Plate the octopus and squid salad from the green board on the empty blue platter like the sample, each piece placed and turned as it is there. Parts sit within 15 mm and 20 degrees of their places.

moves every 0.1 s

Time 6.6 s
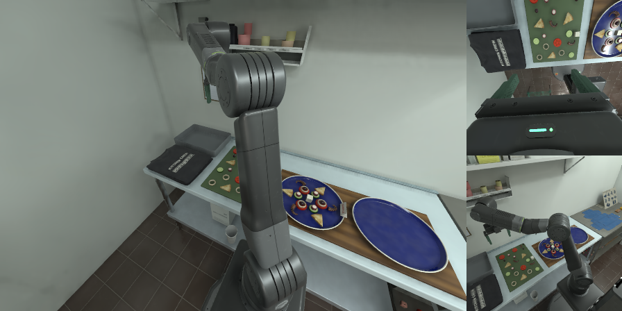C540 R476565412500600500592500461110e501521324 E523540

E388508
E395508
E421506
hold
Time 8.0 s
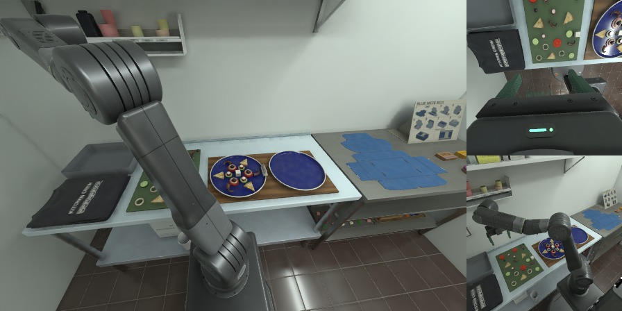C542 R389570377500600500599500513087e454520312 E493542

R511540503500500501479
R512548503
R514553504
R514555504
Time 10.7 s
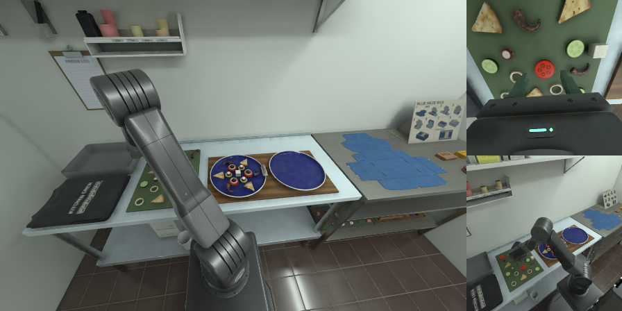C542 R410663385500600500599500512066e442534333 E493542

R503504492
R503511493
R503519495
R502519498
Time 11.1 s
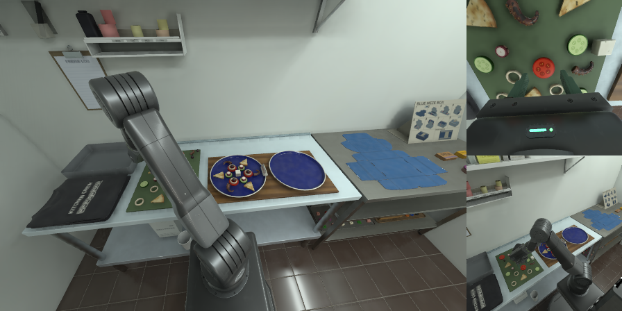C542 R411668382500600500599500512066e440536334 E493542

R501515499
R501508499
hold
hold
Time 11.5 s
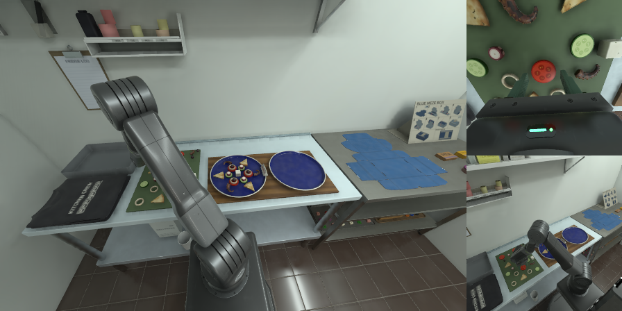C542 R411672382500600500599500512066e438538336 E493542

hold
R501499499501500499500
hold
R501499499500500500500
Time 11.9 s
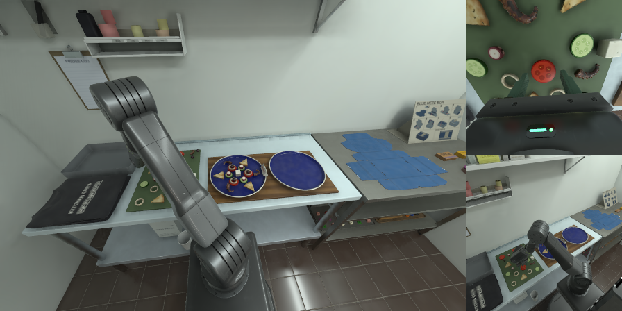C542 R411672382501600500599499512066e438538335 E493542

hold
hold
hold
R501506500
R501512500
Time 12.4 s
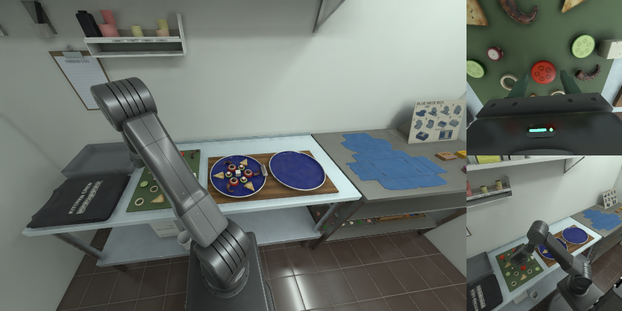C542 R411674382500600500599500512066e437539336 E493542

R501511500
R501507499
hold
hold
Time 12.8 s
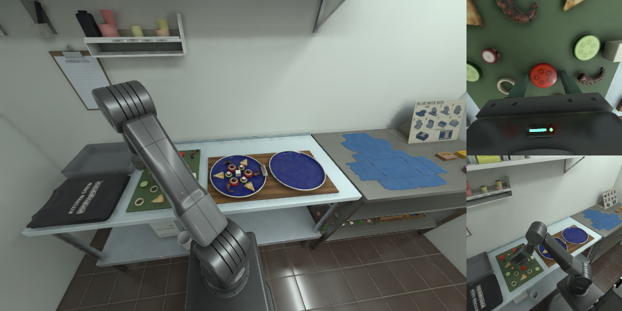C542 R411677382500600500599500512066e436541337 E493542

hold
R501500499500500500497
R501499499
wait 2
R501499500500500500497
hold
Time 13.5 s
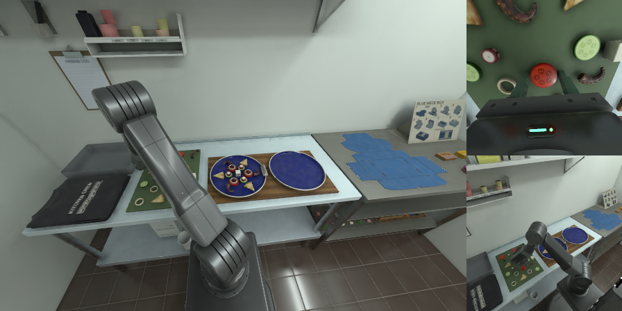C542 R411677382500600500599500512060e436541337 E493542

R501499499500500500497
R501499499
R501499499500500500497
hold
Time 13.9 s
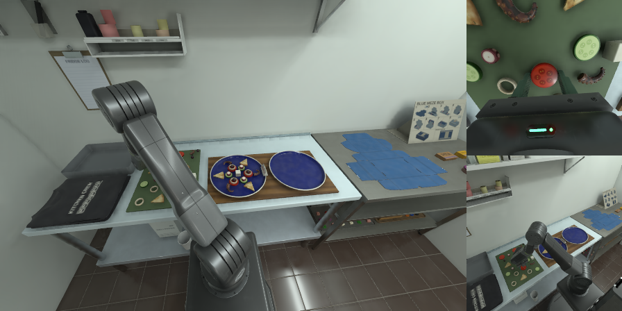C542 R411677382501600500599500512055e436541337 E493542

hold
R501499500500500501497
hold
R501499499
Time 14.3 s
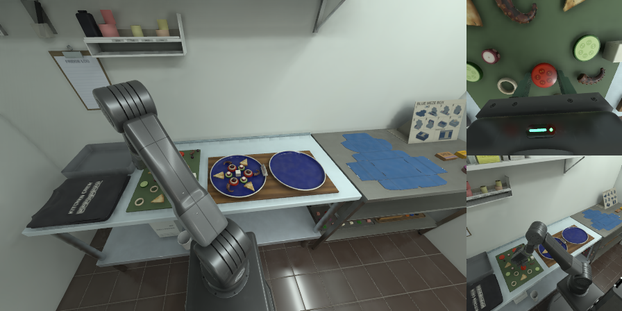C542 R411677382500600500599500512053e436541338 E493542

hold
R501499499501500500497
R501499499501500500496
R501499499500500500508
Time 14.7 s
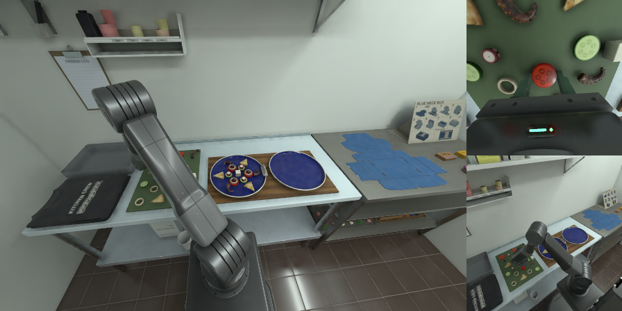C542 R411677382500600500599500512050e436541337 E493542

hold
R501500500500500500508
hold
R501499499
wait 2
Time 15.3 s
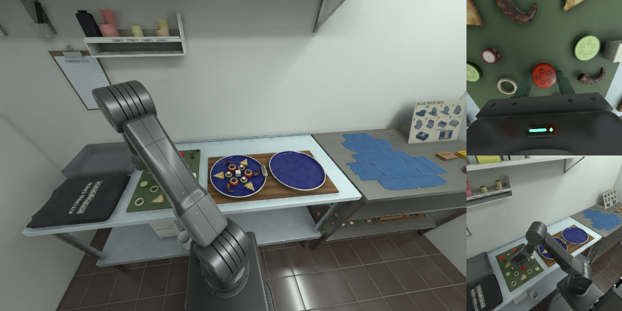C542 R411677382500600500599500512049e436541337 E493542

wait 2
R501492499
R501484499
R504474499
R509466500
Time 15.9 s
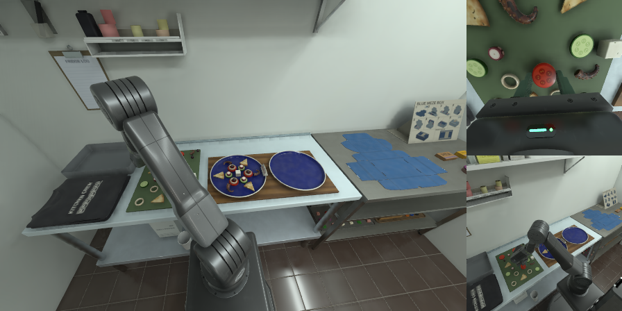C542 R412671382500600500599500512049e439537335 E493542

R526466502
R543473503
R556484504
R562494505
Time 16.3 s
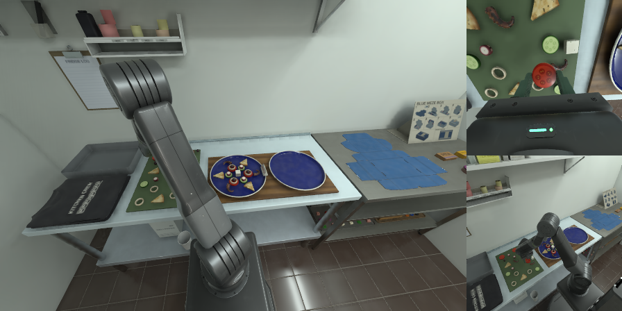C542 R428659384499600500599501512049e453528331 E493542

R564499505
R564499505
R565500505
R565500505
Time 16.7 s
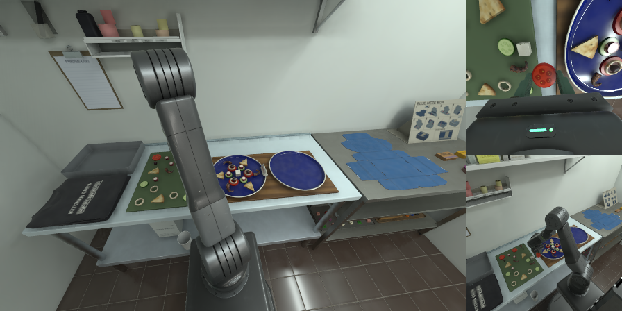C542 R456659386499600500599501512049e466524334 E493542

R565500505
R564500505
R564500505
R565499505
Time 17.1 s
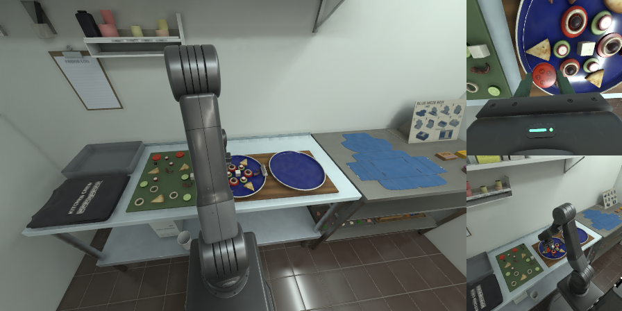C542 R485659389499600500599501512049e480523338 E493542

R565499506
R564500506
R564500505
R565500505
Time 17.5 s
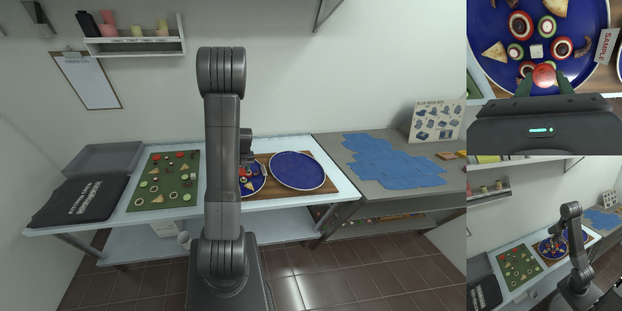C542 R513659391499600500599501512049e495525341 E493542

R565500506
R564500506
R564500505
R564500505
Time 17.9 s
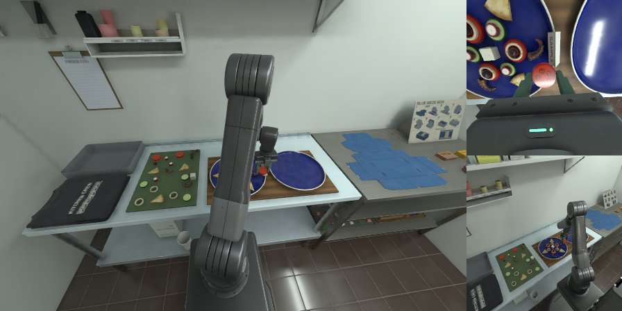C542 R541659394499600500599501512049e510529344 E493542

R564501506
R564502506
R563503505
R561505505
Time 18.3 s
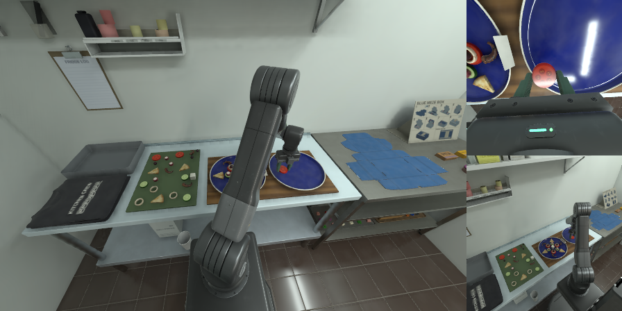C542 R570660397499600500599501512049e525536348 E493542

R556506504
R548505503
R535503502
R523502501
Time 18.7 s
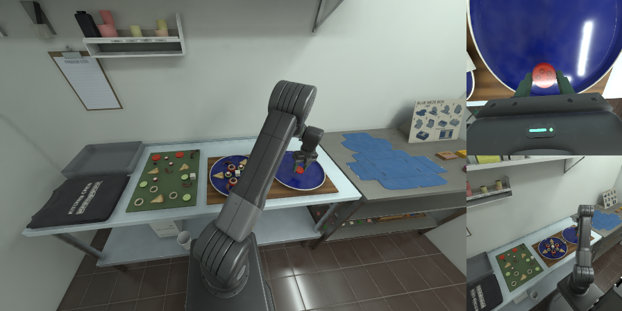C542 R591663398499600500599501512049e537545351 E493542

R511501500
hold
hold
hold
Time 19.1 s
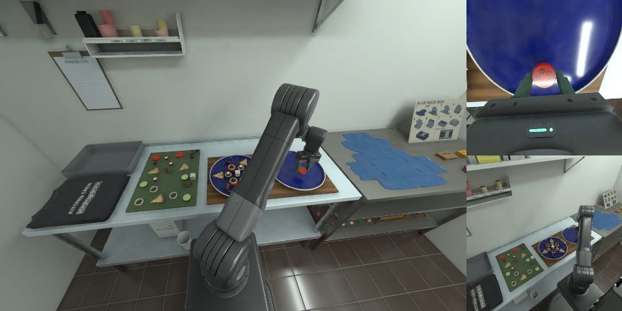C542 R594663399500600500599500512049e539546351 E493542

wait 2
R498499500
hold
R498499499
hold
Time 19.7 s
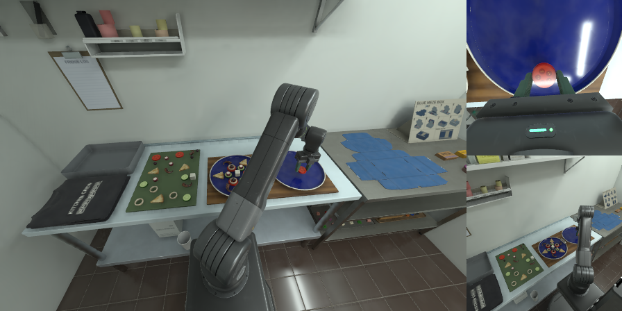C542 R594663399500600500599500512049e539546351 E493542

hold
R499511495
R500522492
R500523494
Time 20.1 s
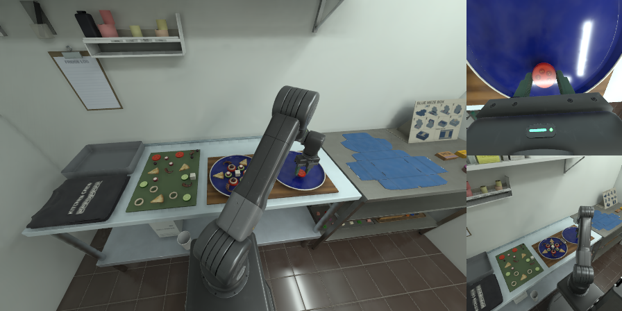C542 R594670397500600500599500512049e540548352 E493542

R499518497
R499512499
R499507499500500500513
hold
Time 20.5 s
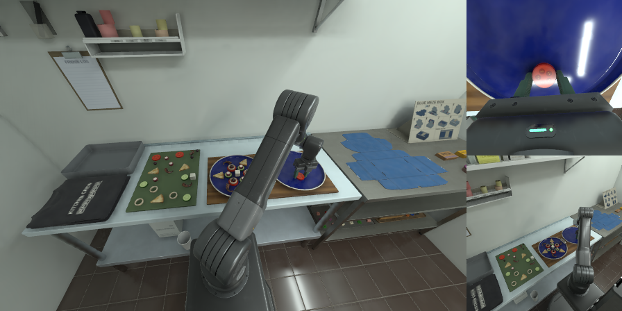C542 R594675397500600500599500512049e542552354 E493542

hold
hold
hold
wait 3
R499493499
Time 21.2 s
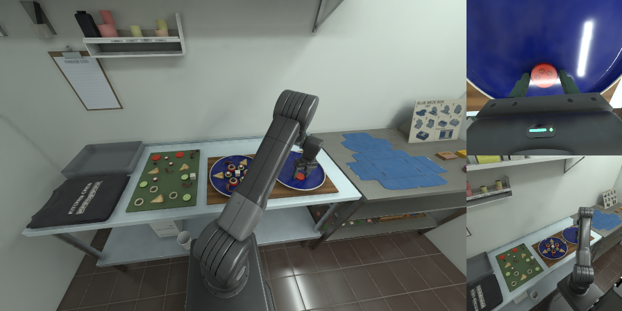C542 R594675397500600500599500512062e542552354 E493542

R499486500
R496476501
R490469502499500500503
R473470506
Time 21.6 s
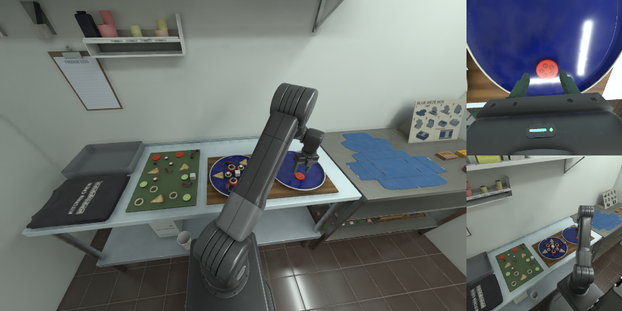C542 R591664398500600500599500512062e538546352 E493542

R456477511
R445487514
R441495515
R440499515
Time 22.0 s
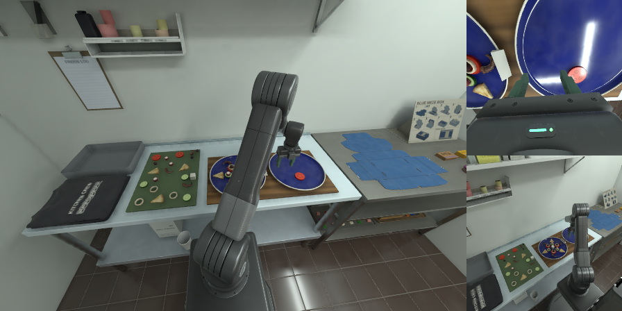C542 R567659405500600499599500512065e525539352 E493542

R440499515
R440499516
R440499516
R440499516
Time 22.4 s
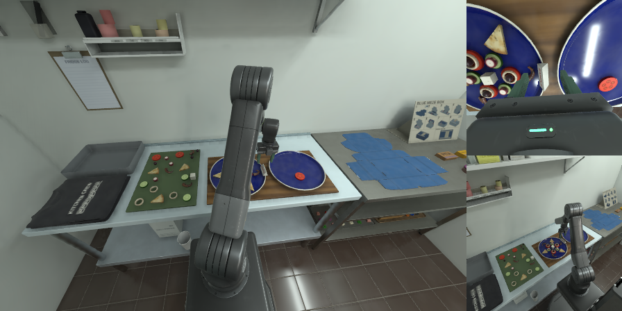C542 R540659412500600499599500512065e510536354 E493542

R439500515
R440499516
R440499516
R440499516
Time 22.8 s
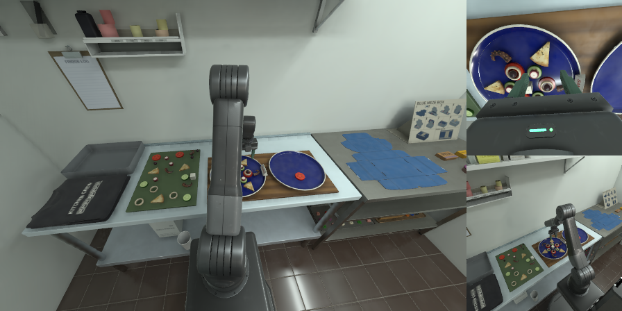C542 R513659419500600499599500512065e496535356 E493542

R440499516
R440499515
R440500515
R440500516
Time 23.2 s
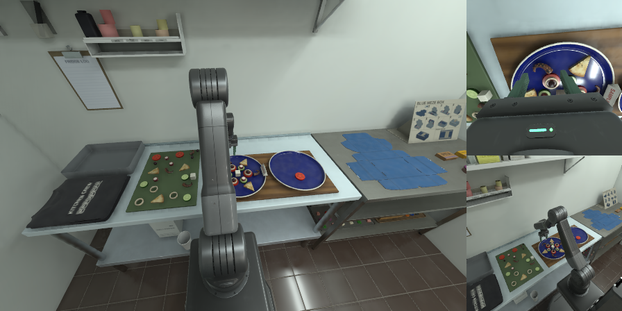C542 R487659427500600499599500512065e482538358 E493542

R441499516
R441499516
R441499516
R440500515
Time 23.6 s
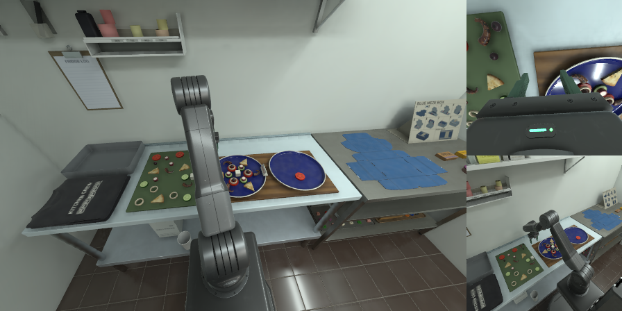C542 R460659434500600499599500512065e469543361 E493542

R441500515
R441500516
R441501516
R441504516
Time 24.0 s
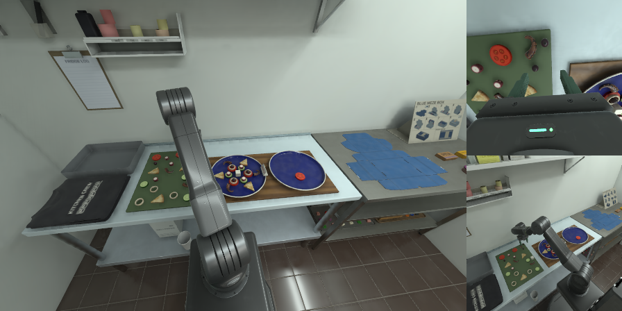C542 R433660441500600499599500512065e455553364 E493542

R443506515
R449506513
R457505512
R468504509
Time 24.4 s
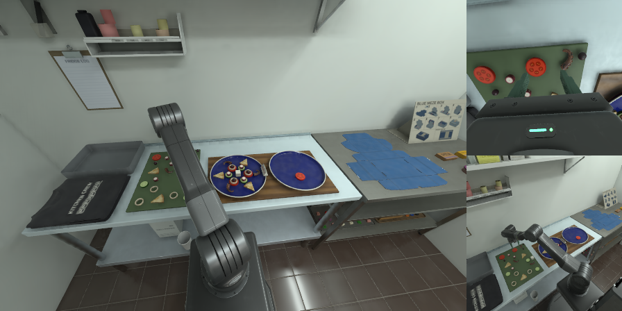C542 R412663447500600499599500512065e443567367 E493542

R479503505
R490500502
R498499500501500500500
hold
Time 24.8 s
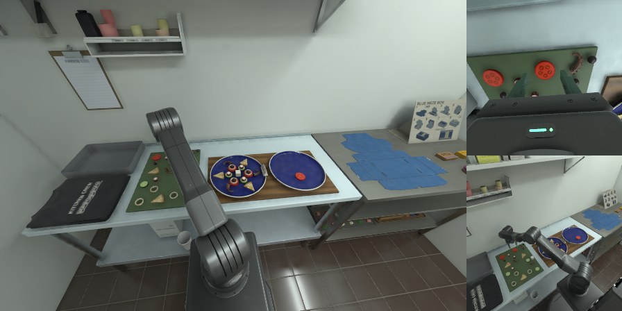C542 R407663448500600500599500512065e439571368 E493542

hold
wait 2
R502499499
R503499499
hold
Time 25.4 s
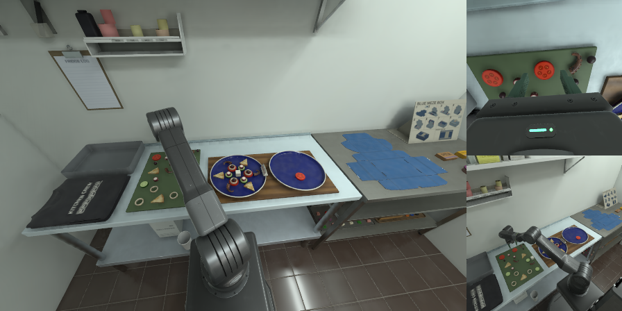C542 R408663448500600500599500512065e440571368 E493542

hold
hold
R502501495
R502505492
R501512493
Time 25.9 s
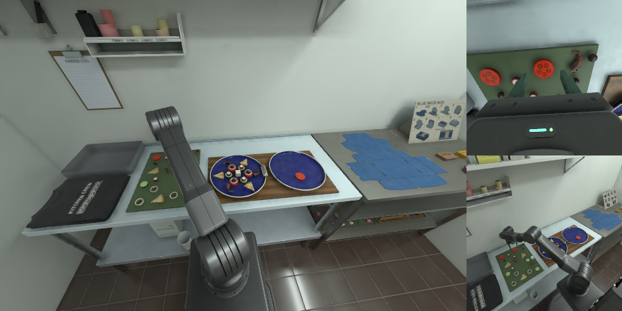C542 R408665447500600500599500512065e440570367 E493542

R501519495
R501519497
R501515499
R501507499
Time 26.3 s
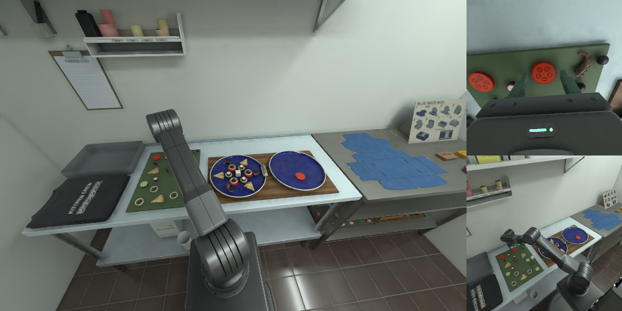C542 R408673446500600500599500512065e439573368 E493542

hold
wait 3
R501499500
hold
hold
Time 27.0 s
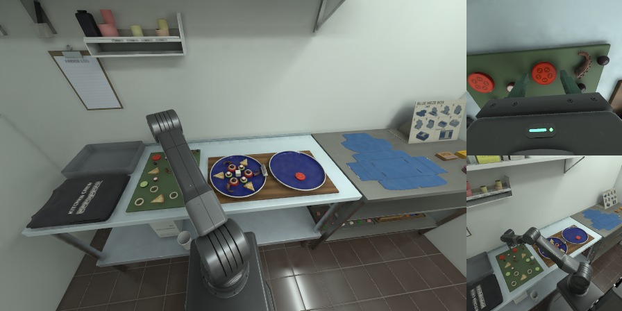C542 R408673446500600500599500512065e439573368 E493542

hold
R501504499
R501509498500500501500
R501509498
R501505499
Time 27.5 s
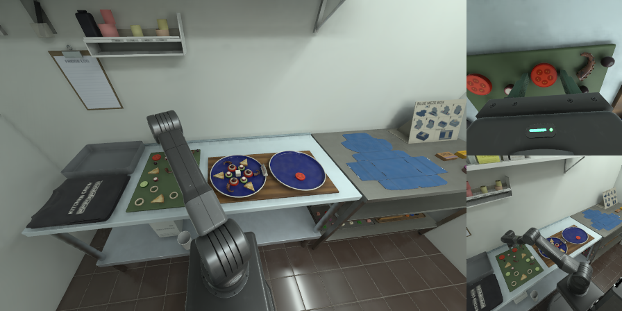C542 R408676446500600500599500512065e438575369 E493542

hold
hold
R501499500500500500497
hold
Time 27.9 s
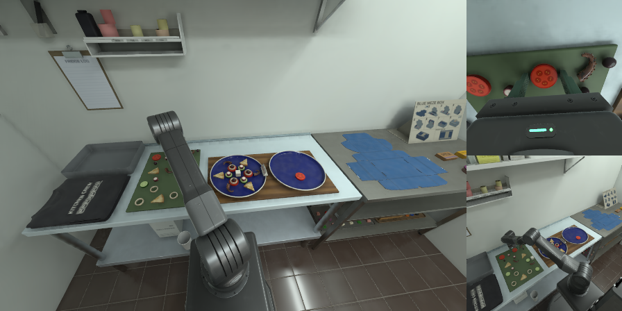C542 R408677446500600500599500512065e438575369 E493542

R501499499500500500496
hold
R501499499500500500497
hold
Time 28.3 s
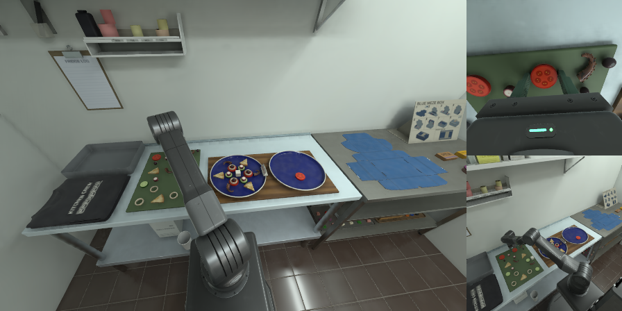C542 R408677446500600500599500512058e438575369 E493542

R501499499500500500497
hold
R501499499501500500497
hold
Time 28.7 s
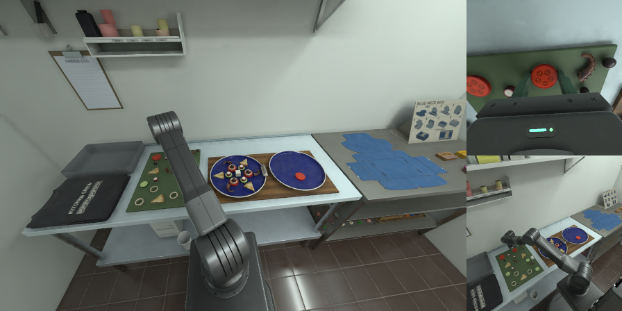C542 R408677446500600500599500512055e438575369 E493542

hold
hold
R501499499500500501497
R501499499500500501496
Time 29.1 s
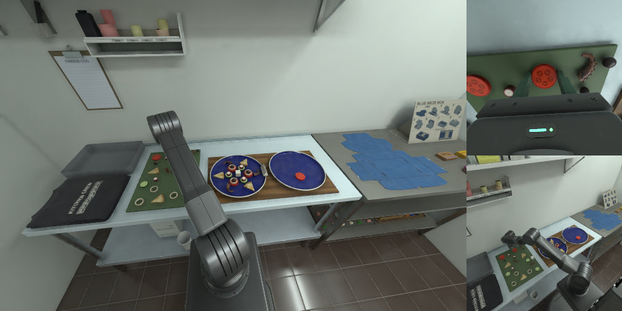C542 R408677446499600500599501512052e438575369 E493542

R501499499500500500508
hold
R501499500500500500508
hold
